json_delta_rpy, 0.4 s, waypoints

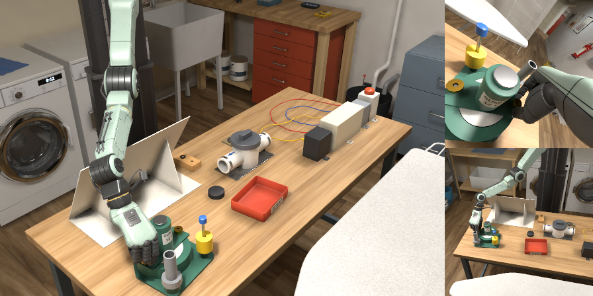R 726 -263 922, -4 0 -100, 99 14 -4, 8, tips 14 37 148, 23 75 150, 9 53 84, -14 50 76. Base. Camera 1600 -532 1819, -73 43 -53, 51 86 -1

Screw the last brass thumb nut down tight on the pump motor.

{"arm": {"position": {"x": -1.0, "y": -1.4, "z": 0.1}, "rotation": {"roll": -0.1, "pitch": 0.0, "yaw": -0.2}, "grip": 0.14, "thumb": {"thumb_x": 2.2, "thumb_y": -5.4, "thumb_z": 0.1}, "index": {"index_x": 0.2, "index_y": 4.9, "index_z": 0.3}, "middle": {"middle_x": 0.0, "middle_y": -0.1, "middle_z": 0.1}, "ring": {"ring_x": 0.0, "ring_y": 0.0, "ring_z": 0.1}}, "base": {"forward": 0.1, "left": 0.0, "turn_left": 0.0}}
